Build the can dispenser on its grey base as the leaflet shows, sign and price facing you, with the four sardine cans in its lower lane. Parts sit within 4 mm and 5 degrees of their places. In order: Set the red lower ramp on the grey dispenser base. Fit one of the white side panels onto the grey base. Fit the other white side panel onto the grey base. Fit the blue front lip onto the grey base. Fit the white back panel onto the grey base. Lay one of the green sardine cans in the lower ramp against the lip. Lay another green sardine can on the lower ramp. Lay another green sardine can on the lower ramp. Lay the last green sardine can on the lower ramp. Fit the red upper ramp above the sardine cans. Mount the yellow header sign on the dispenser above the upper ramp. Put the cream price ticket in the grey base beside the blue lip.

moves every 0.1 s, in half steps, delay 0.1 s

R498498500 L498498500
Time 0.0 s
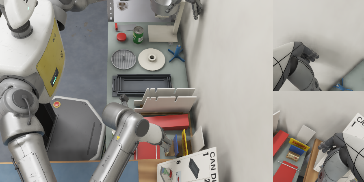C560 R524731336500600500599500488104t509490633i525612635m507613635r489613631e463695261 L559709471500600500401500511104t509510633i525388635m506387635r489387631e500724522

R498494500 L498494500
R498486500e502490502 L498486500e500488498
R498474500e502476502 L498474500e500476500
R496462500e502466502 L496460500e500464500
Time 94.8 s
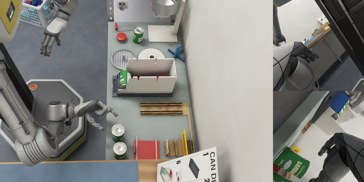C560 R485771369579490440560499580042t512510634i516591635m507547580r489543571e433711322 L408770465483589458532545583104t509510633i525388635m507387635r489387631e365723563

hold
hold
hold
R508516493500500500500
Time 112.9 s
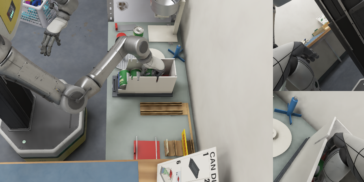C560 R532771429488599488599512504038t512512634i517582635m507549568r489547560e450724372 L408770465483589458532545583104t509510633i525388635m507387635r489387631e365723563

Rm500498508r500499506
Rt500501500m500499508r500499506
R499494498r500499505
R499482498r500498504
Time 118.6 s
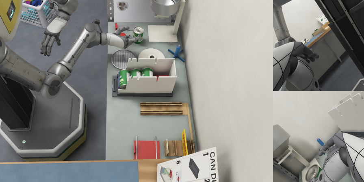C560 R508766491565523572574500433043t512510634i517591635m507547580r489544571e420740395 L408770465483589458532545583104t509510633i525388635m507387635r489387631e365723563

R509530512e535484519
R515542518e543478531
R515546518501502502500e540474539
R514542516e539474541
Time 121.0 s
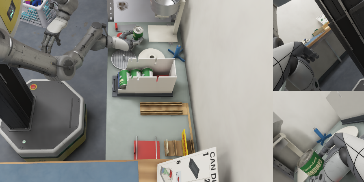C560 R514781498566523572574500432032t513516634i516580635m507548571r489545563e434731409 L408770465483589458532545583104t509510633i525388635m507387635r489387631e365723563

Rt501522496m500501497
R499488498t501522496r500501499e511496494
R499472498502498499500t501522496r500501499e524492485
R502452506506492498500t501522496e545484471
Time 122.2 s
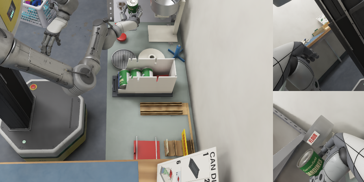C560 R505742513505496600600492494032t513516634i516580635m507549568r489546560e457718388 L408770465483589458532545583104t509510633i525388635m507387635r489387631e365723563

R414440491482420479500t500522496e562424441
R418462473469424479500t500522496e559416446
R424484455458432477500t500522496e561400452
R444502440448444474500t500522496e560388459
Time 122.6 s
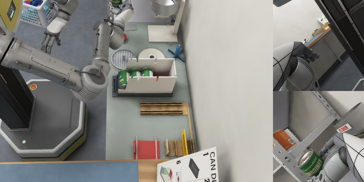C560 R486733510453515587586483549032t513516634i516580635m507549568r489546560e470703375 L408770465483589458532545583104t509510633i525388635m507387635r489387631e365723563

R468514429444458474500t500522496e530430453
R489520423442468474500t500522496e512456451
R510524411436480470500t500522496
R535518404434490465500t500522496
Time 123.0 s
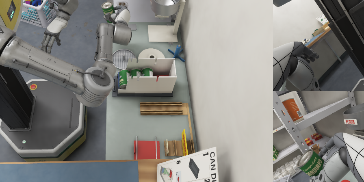C560 R481739494439555557566496575032t513516634i516580635m507549568r489546560e476690365 L408770465483589458532545583104t509510633i525388635m507387635r489387631e365723563

R560512401436502464500t500522496
R571502404442512464500t500522496
R580488409448518464500t500522496
R585478412453524466500t500522496
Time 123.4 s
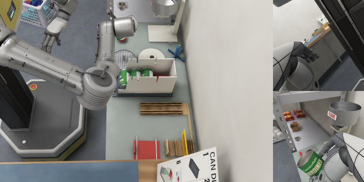C560 R494742473458587527570512570032t513516634i516580635m507549568r489546560e479677357 L408770465483589458532545583104t509510633i525388635m507387635r489387631e365723563

R586468415460530466500t500522496e510446486
R583460419464532464500t499522496e509450488
R583452419467536463500t499522496i503478495e507454489
R581450417471538462500t499522496
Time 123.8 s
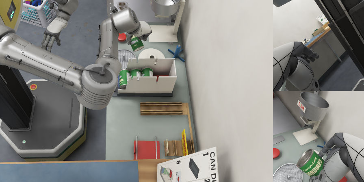C560 R513736455485599507586509550032t513516634i516580635m507549568r489546560e480667353 L408770465483589458532545583104t509510633i525388635m507387635r489387631e365723563

R579446418473542461500t499522496
R575450419477546460500t500522496
R571472427480546458500t499522496e505500513
R560502438483542459500t499522496e504520522
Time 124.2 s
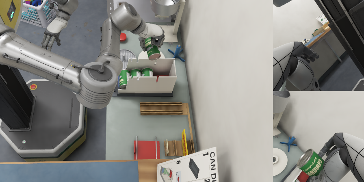C560 R531727437513599490597489520032t513516634i517580635m507549568r489546560e481662351 L408770465483589458532545583104t509510633i525388635m507387635r489387631e365723563

R541540460487528471500t499522496e501540527
R523564481492514484500t499522496e497552527
R510562492495506493500t499522496e497542522
R501540497t499522496
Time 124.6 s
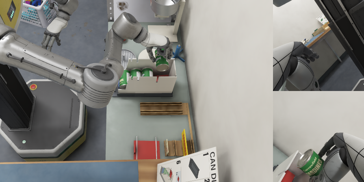C560 R540737430527594479596473504032t513516634i517579635m507549568r489546560e480671356 L408770465483589458532545583104t509510633i525388635m507387635r489387631e365723563

R497518499t499522496
Rt499522496
Rt499522496
Rt499522496
R498500501t499522496
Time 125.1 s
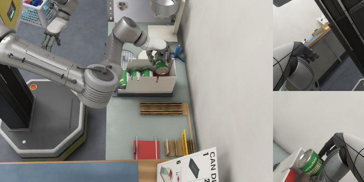C560 R540739429527594479596473504032t513515634i517579635m507549568r489546560e480672356 L408770465483589458532545583104t509510633i525388635m507387635r489387631e365723563

R501506502499498498500t499522496
R503516501497498499500t499522496
R502522499t499522496
R498528501t499522496
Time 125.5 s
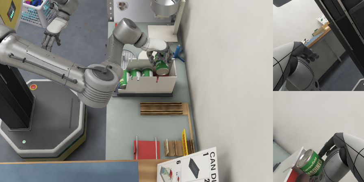C560 R541742430528593478596472505032t513515634i517579635m507549568r489546560e480673357 L408770465483589458532545583104t509510633i525388635m507387635r489387631e365723563

R497538499t499522496
R497550499t499522496e493528511
R497558499t499522496e492532514
R499558498t499522496e491534516
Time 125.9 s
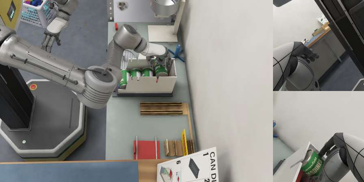C560 R541751430528593478596472505032t513515634i517579635m507549568r489546560e479679359 L408770465483589458532545583104t509510633i525388635m507387635r489387631e365723563

R504548499t499522496e493530515
R510536498t499523496e495520515
R513532502t499522496e495520517
R515528501t499522496e497516516
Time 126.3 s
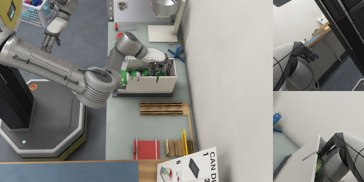C560 R542762430528593478596473505032t513515634i517579635m507549568r489546560e478684362 L408770465483589458532545583104t509510633i525388635m507387635r489387631e365723563

R510524498t499522496
R506520500t500516498i502485497
Rt500505500i501496500
R497504499t500499500i500501500
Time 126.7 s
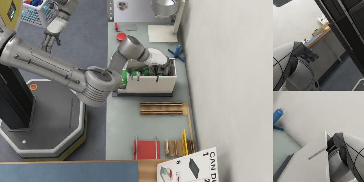C560 R545767430528593478596473505033t513515634i517580635m507549568r489546560e477688365 L408770465483589458532545583104t509510633i525388635m507387635r489387631e365723563

hold
Rt500499500
Ri500501500
Rt500497500i500502500
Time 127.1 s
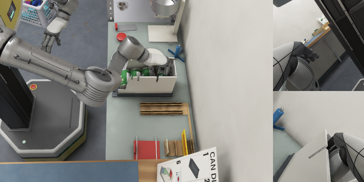C560 R545767430528593478596472505034t513515634i517581635m507549568r489546560e477688365 L408770465483589458532545583104t509510633i525388635m507387635r489387631e365723563

hold
Rt500496500i500501500
hold
Rt499495500
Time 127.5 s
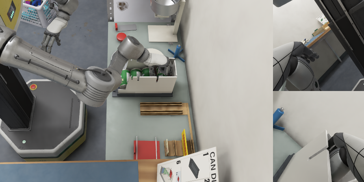C560 R545767430528593478596473505035t513514634i517583635m507549568r489546560e477688365 L408770465483589458532545583104t509510633i525388635m507387635r489387631e365723563

Rt499495499
hold
Rt499495499
Rt499494500
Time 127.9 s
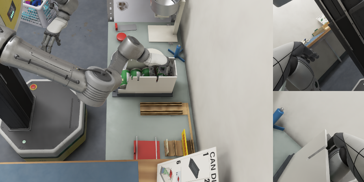C560 R545767430528594478596473505035t513514633i517583635m507549568r489546560e477688365 L408770465483589458532545583104t509510633i525388635m507387635r489387631e365723563

R496496499
R492482501t499493500
R487470505
R486460507
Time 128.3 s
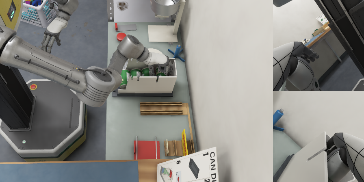C560 R544765431528593478596472505038t512512633i517583635m507549568r489546560e477688365 L408770465483589458532545583104t509510633i525388635m507387635r489387631e365723563

R488454507e509474495
R493440505t500502500i500501500m500499502r500499502e512464491
R496428499t500504501i499498500m500498512r500497511e513454483
R495422485503500503500t501507501i499495500m500499512r500497511e508450465
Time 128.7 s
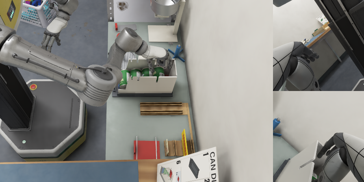C560 R542755432528593478596472505041t512509633i517583635m507548569r489546561e479682363 L408770465483589458532545583104t509510633i525388635m507387635r489387631e365723563

R490424465507498508500t502509501i500491500e501448444
R478446429510498511500t501510500i500490500e485454412
R469474398514496514500t501509500i500489500e465464387
R464502379514496514500t501508500i500495500e449474378
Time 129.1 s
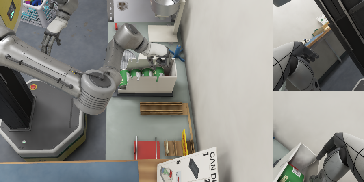C560 R539742423523596484597477505025t513519634i516574636m507547580r489543571e478672351 L408770465483589458532545583104t509510633i525388635m507387635r489387631e365723563

R462520373511498513500t501509500i500496500e438482384
R460534374509498512500t501510500e432492395
R462538378508498510500t500502499i500496499e429490405
R461546380507500508500t500508498i501490497m500500498r500501498e429494417
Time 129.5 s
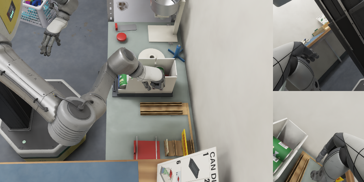C560 R531747397515599492599485506012t515530634i516568636m507547580r489543571e466668326 L408770465483589458532545583104t509510633i525388635m507387635r489387631e365723563

R461550380507502506500t500502500i500499500m499500500r500501500e428496426
R461554382507502506500i499503501m500500501r500500501e430500436
R463556386507502506500i499503501m500500501e431502444
R463560388504504505500t500508498i501493498m500500498r500500499e434510454
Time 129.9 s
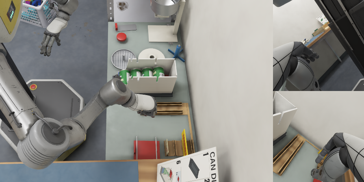C560 R523758373510599497599490504009t516532634i517566635m507547580r489544571e451667310 L408770465483589458532545583104t509510633i525388635m507387635r489387631e365723563

R465562392503504503500t500502500i500501500m500499500r499500500e439514462
R466562400503504503500m500500501r499500500e447518471
R472558417505506502500r500500501e456522480
R481550447
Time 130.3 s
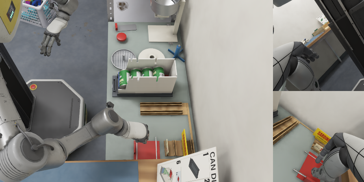C560 R515772349507600500600493501006t516534634i517566635m507547581r489544571e435670301 L408770465483589458532545583104t509510633i525388635m507387635r489387631e365723563

R489538476
R496520495
hold
hold
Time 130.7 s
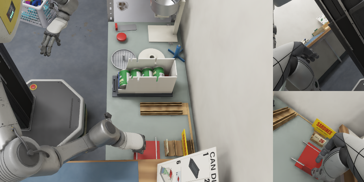C560 R514778346507600500600493500007t516534634i517567635m507547581r489544572e433674300 L408770465483589458532545583104t509510633i525388635m507387635r489387631e365723563

hold
hold
hold
R499498503
hold
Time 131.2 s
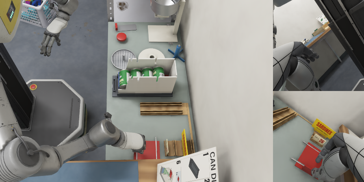C560 R514778346507600500600493500007t516534634i517567635m507547581r489544572e433674301 L408770465483589458532545583104t509510633i525388635m507387635r489387631e365723563

hold
hold
R498508501501500502500
R498522501
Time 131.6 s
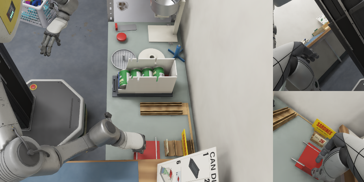C560 R514778346507600500600493500007t516534634i517567635m507547581r489544572e433674301 L408770465483589458532545583104t509510633i525388635m507387635r489387631e365723563

R499530503
R499530503t500502500i500499500
R498526501t501505500i500496500
R496520499
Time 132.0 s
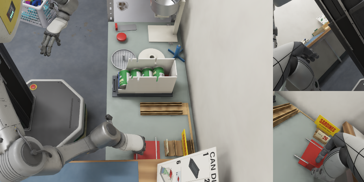C560 R514784346506600501600494500006t516535634i517566635m507547581r489544572e434679302 L408770465483589458532545583104t509510633i525388635m507387635r489387631e365723563

Rt501504500i501496500
Rt501504500i501496500
R498498501i500496500
Rt501504500i500496500
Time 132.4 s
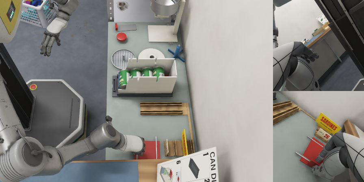C560 R514786346506600501600494500000t517540634i518561635m507547581r489544572e433681303 L408770465483589458532545583104t509510633i525388635m507387635r489387631e365723563

Rt500501500i500499500
Rt500508497i501492497m500500498r500500499
Rt502516494i503485493m500500496r500500497
Rt502521492i504480491
R499494503t502520492m500500497r500500497
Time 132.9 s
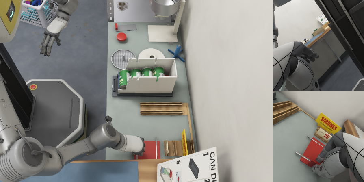C560 R514787346506600501600494500000t517542634i518559635m507547578r489544570e433681303 L408770465483589458532545583104t509510633i525388635m507387635r489387631e365723563

R499482503t502519492m500500497r500500497
R498468501t502518492i498481491m500500497r500500497
R500460500t502518493i497481491m500500497r500500497e507462491
R499454503t502518493m500500497r500501497
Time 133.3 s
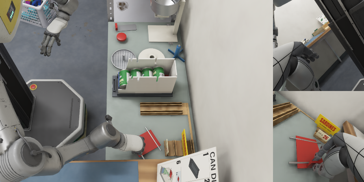C560 R514784346506600501600494500000t518544633i525559635m507548575r489544566e433679302 L408770465483589458532545583104t509510633i525388635m507387635r489387631e365723563

R498440507499500498500
R496424518501498496500t503518493i504480492m500500497r500501497
R494408541502496493500
R491404563504496492500t503518493i502479491m500500497r500501497
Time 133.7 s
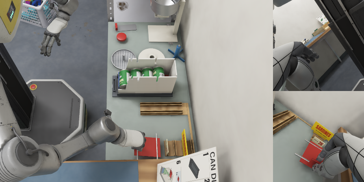C560 R514772348508600501600492500000t517543634i519560635m507548571r489545563e433670299 L408770465483589458532545583104t509510633i525388635m507387635r489387631e365723563

R492410584503496490500e516470503
R493420598502496489500i496479489m500501498r500501499e528486513
R492434607502496489500e535502519
R491446614503496490500e545518530
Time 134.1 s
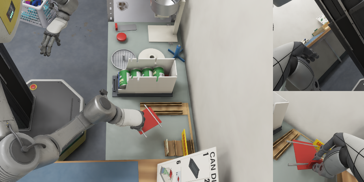C560 R513752366516599503599484503000t518544633i524559636m507548568r489546560e437664300 L408770465483589458532545583104t509510633i525388635m507387635r489387631e365723563

R490454619503498490500t505517493i499479490e553532540
R491462622502498489500t505518493e562542554
R494468624500500487500t506518493i501480491e568548564
R492476624498500488500t506518493i504481492e571554578
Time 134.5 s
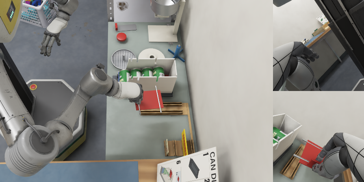C560 R512744388522597504597478504000t517543634i517559635m507549568r489546560e446669307 L408770465483589458532545583104t509510633i525388635m507387635r489387631e365723563

R493482626498502488500t506518493e572558591
R492490624498502490500t506518492i503480491e567560601
R494496611498502490500t505517493i497478489e557552598
R494502589497502491500t506516493i495477488e542544587
